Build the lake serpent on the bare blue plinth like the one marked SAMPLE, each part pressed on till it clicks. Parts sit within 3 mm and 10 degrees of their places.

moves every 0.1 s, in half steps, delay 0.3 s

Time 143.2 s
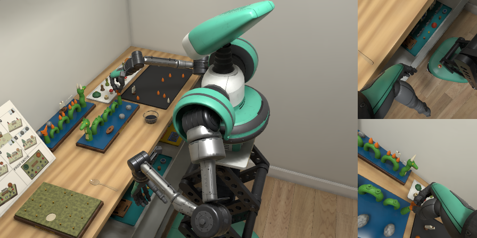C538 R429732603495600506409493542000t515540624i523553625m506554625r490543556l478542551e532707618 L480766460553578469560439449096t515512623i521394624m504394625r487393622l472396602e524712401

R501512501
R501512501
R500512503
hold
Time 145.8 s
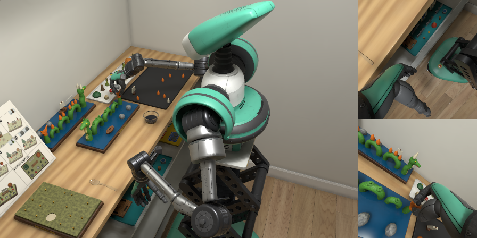C538 R429736603496600506409494541008t515535624i522557626m507559625r490543556l478542551e533708617 L480766460553578469560439449096t515512623i521394624m504394625r487393622l472396602e524712401

R503454503t500501500i501501500r500499502
R510458518499498501500i501501500m499500500r500498506l500499504
R519472538499496501500t500498500i501503500m499503500r500499504l501497505
R530496558499492501500t500495500i501505500m499505500r500499506l501499506
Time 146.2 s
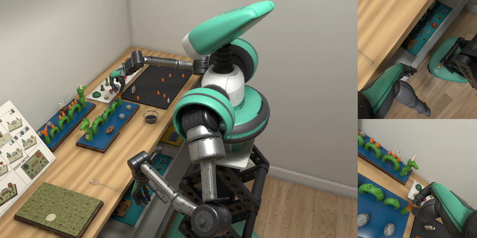C538 R429732603496600506409494541008t515535624i522557626m507559625r490543556l478542551e532707618 L480766460554578469560438449096t515512623i521394624m504394625r487393622l472396602e524712401

R537518573499490501500m500504500r500499505e565482534
R542536580499492501500r500499503l500501503
R540544579497492503500i500501500r500500502l500500502
R534546568497492503500
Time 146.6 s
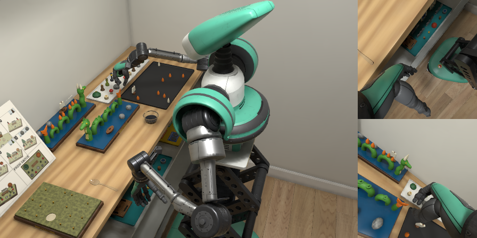C538 R434727612494600505407493537015t515532624i524561625m506562625r490541563l479539557e537704622 L480766460554578469560439449096t515512623i521394624m504394625r487393622l472396602e524712401

R529542554499494501500
R517532534500496500500
R509520517
R503510508
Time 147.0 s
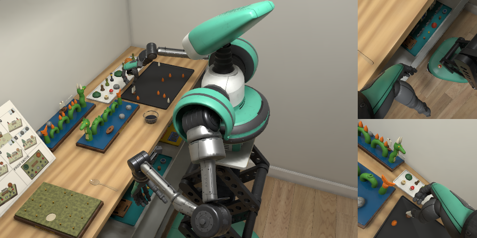C538 R442736628493600503405492532018t515531624i524563626m506563625r490540566l478539560e552701627 L480766460553578469560439449096t515512623i521394624m504394625r487393622l472396602e524712401

hold
hold
hold
R500506497
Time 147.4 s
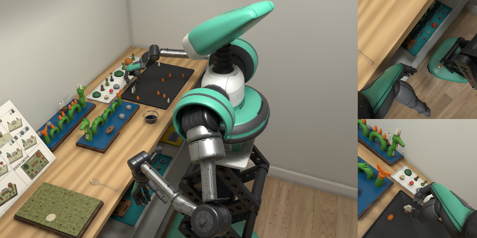C538 R444740632493600502405492531018t515530624i524563626m506563625r490540566l478539560e556700628 L480766460554578469560438449096t515512623i521394624m504394625r487393622l472396602e524712401

R501514499
R500526500
R500532500500498500500
R500528500
R500518500
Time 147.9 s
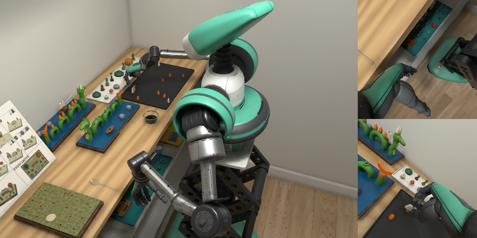C538 R444743632493600503405492531018t515530624i524563626m506563625r490540566l478539560e556700627 L480766460553578469560439449096t515512623i521394624m504394625r487393622l472396602e524712401

R500508500
hold
hold
Rt500503500i500497500m500497500
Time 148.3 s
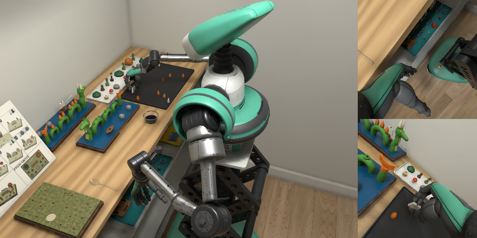C538 R444748632493600502405493530018t515530624i524563626m506563625r490540566l478539560e556702626 L480766460553578469560438449096t515512623i521394624m504394625r487393622l472396602e524712401

Rt500505500i500495500m500495500
Rt500505500i500494500m500495500
Rt500504500i500494500m500494500
Rt500504500i500494500m500494500
Rt500504500i500494500m500494500
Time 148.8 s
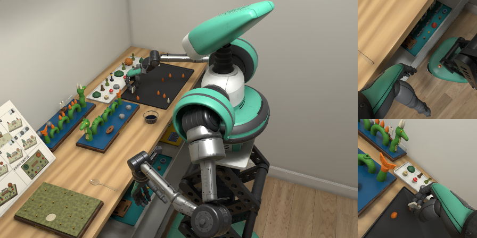C538 R444748632493600502405492530011t515534624i524559626m506560626r490540566l478539560e556702626 L480766460553578469560438449096t515512623i521394624m504394625r487393622l472396602e524712401

Rt500503499i499498499m500498499
Rt501511496i498495497m499496497r500500498l501500498
Rt502519492i498493496m499493495r500500497
R500496500t503520492i498491496m499491495r500500497l501500497
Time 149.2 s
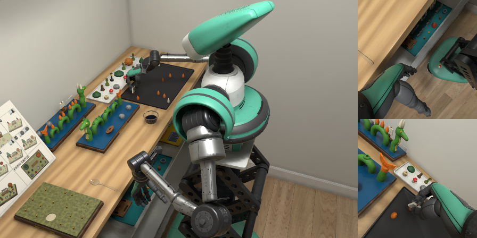C538 R444748632493600502405492530003t515536625i524554626m507554626r490540566l478539560e556702626 L480766460553578469560439449096t515512623i521394624m504394625r487393622l472396602e524712401

R500492500i498490496r500500497
R500486500t502518493r500500497l500500498
R501484499r500500497l500500498
R500482500r500500497l500500498
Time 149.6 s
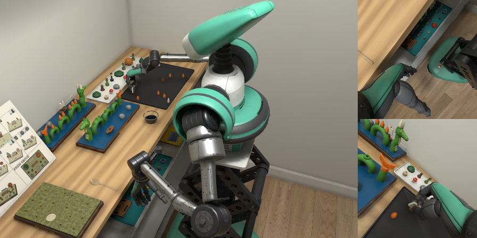C538 R444748632493600502405492530001t515538624i524554625m506554625r490540563l479539557e556702626 L480766460554578469560438449096t515512623i521394624m504394625r487393622l472396602e524712401

R500484500
R500490500r500501497l500501498
hold
hold
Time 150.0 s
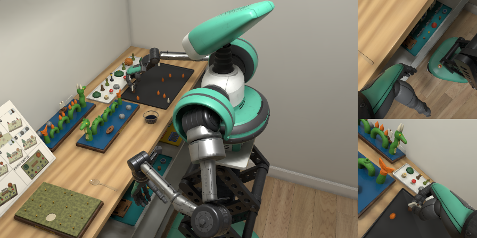C538 R444744632493600502405492530001t515538624i524554625m506554625r490540559l479540554e556701627 L480766460553578469560438449096t515512623i521394624m504394625r487393622l472396602e524712401

Rr499501499l500501498
R499498499
R499490490
R497478480r500502499
R491456463500502500500
